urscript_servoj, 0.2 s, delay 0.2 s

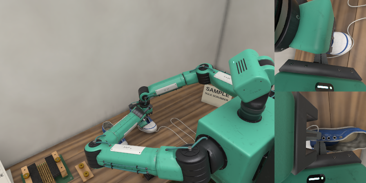R joints 85 8 -108 67 -87 70 -31, 667 11 62, 1 2 -100, 100 0 1, 2. L joints 71 33 -93 97 -128 45 -20, 660 44 70, 45 -41 -79, -87 -1 -49, 1. Torso joints 640. Base. Camera -200 650 1073, 67 -46 -59, -58 -81 -3
servoj([1.4915, 0.1336, -1.8873, 1.1723, -1.5177, 1.2198, -0.5323]) # right
rq_move(251) # right
servoj([1.2407, 0.5792, -1.6294, 1.6891, -2.2367, 0.7810, -0.3506]) # left
rq_move(252) # left
set_torso([0.640])
set_base([0.000, 0.000, 0.0000])

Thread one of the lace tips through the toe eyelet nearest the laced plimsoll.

servoj([1.4912, 0.1313, -1.8864, 1.1686, -1.5170, 1.2194, -0.5329]) # right
rq_move(255) # right
servoj([1.2376, 0.5828, -1.6274, 1.6889, -2.2343, 0.7728, -0.3526]) # left
rq_move(227) # left
set_base([0.000, 0.000, 0.0003])
